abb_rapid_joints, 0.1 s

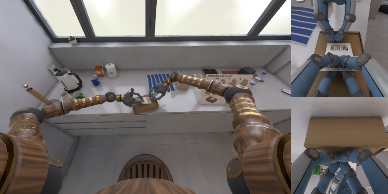R joints 40 73 -105 81 120 -59 -126, 687 -56 89, -20 65 -74, -83 29 48, 5, tips 0 -13 175, 12 0 175, 0 11 175, -11 -1 175. L joints 59 69 -116 108 99 -20 92, 642 37 103, 27 -81 -52, -55 -57 61, 3, tips 0 11 178, 11 0 178, 1 -11 178, -10 0 179. Torso joints 389. Base. Head 0 52. Camera 114 0 827, 62 0 -79, 0 -100 0
T_ROB_R: MoveAbsJ [40.5,73.4,-104.9,80.9,119.6,-58.7,-126.2], vmax, fine, tool0;
T_ROB_R: g_MoveTo 4.9;
T_ROB_R: Set_thumb [0.0,-13.1,174.9];
T_ROB_R: Set_index [12.0,-0.4,175.2];
T_ROB_R: Set_middle [0.0,11.5,175.4];
T_ROB_R: Set_ring [-11.4,-0.5,175.5];
T_ROB_L: MoveAbsJ [59.5,68.8,-116.0,107.7,98.5,-19.9,91.7], vmax, fine, tool0;
T_ROB_L: g_MoveTo 3.0;
T_ROB_L: Set_thumb [0.0,11.4,178.1];
T_ROB_L: Set_index [11.4,0.4,178.3];
T_ROB_L: Set_middle [0.9,-11.2,178.3];
T_ROB_L: Set_ring [-10.1,-0.2,179.4];
Set_torso [389.4];
Set_base [0.0,0.0,0.0];
Set_head [0.0,51.6];

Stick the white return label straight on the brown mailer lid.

T_ROB_R: MoveAbsJ [40.4,73.4,-105.0,80.8,119.5,-58.7,-126.2], vmax, fine, tool0;
T_ROB_R: g_MoveTo 20.7;
T_ROB_R: Set_thumb [0.0,-22.1,180.9];
T_ROB_R: Set_index [19.0,-0.3,179.2];
T_ROB_R: Set_middle [0.0,18.5,179.3];
T_ROB_R: Set_ring [-18.4,-0.4,179.4];
T_ROB_L: MoveAbsJ [59.5,68.7,-116.0,107.6,98.6,-19.9,91.5], vmax, fine, tool0;
T_ROB_L: g_MoveTo 0.0;
T_ROB_L: Set_thumb [0.0,3.9,173.7];
T_ROB_L: Set_index [-1.6,-0.7,171.3];
T_ROB_L: Set_middle [-0.1,2.8,170.3];
T_ROB_L: Set_ring [6.9,-0.2,169.4];
Set_base [-0.1,0.1,0.0];
